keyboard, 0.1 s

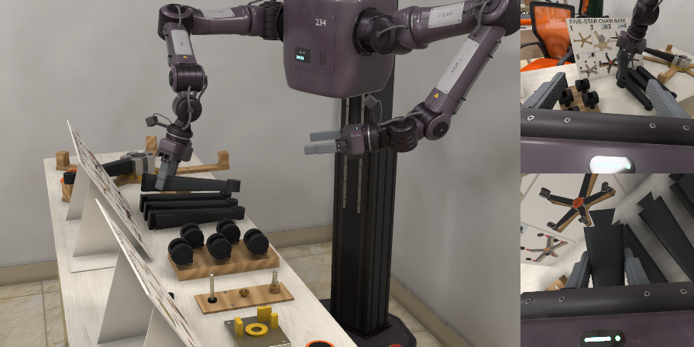R -252 606 1772, -30 94 -14, 28 23 93, 41. L 122 455 1627, -97 15 17, 17 2 98, 110. Base. Camera 735, 0 31 95, 100 0 0

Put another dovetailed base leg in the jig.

R> a7 r9 w8 k2 e7 l2 x12
